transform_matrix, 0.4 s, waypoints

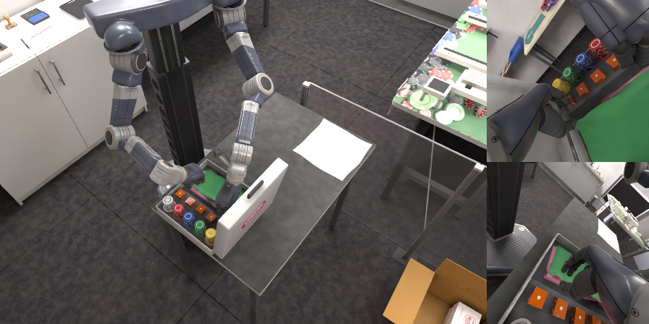R 399 -205 83, 0 0 -100, -24 97 0, 15, tips 15 32 125, 24 61 126, 6 62 126, -10 41 66, -22 39 59. L 573 -152 86, 12 12 -99, -24 97 9, 15, tips 15 -32 124, 24 -62 125, 6 -62 125, -10 -40 66, -21 -39 60. Base. Camera 1180 -493 1284, -50 34 -80, 58 81 -2
right matrix: -0.971 -0.237 0.001 0.399 -0.237 0.971 0.000 -0.205 -0.001 0.000 -1.000 0.083; gripper: 0.015; thumb: 0.015 0.032 0.125; index: 0.024 0.061 0.126; middle: 0.006 0.062 0.126; ring: -0.010 0.041 0.066; little: -0.022 0.039 0.059
left matrix: -0.963 -0.244 0.116 0.573 -0.230 0.966 0.121 -0.152 -0.141 0.089 -0.986 0.086; gripper: 0.015; thumb: 0.015 -0.032 0.124; index: 0.024 -0.062 0.125; middle: 0.006 -0.062 0.125; ring: -0.010 -0.040 0.066; little: -0.021 -0.039 0.060
base: 0.000 0.000 0.000

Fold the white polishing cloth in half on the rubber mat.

right matrix: -0.971 -0.238 -0.001 0.394 -0.238 0.971 0.001 -0.197 0.000 0.001 -1.000 0.090; thumb: 0.015 0.032 0.124; index: 0.024 0.062 0.125; middle: 0.006 0.061 0.125
left matrix: -0.963 -0.244 0.115 0.568 -0.230 0.966 0.120 -0.144 -0.141 0.089 -0.986 0.092; thumb: 0.015 -0.031 0.125; little: -0.021 -0.040 0.059
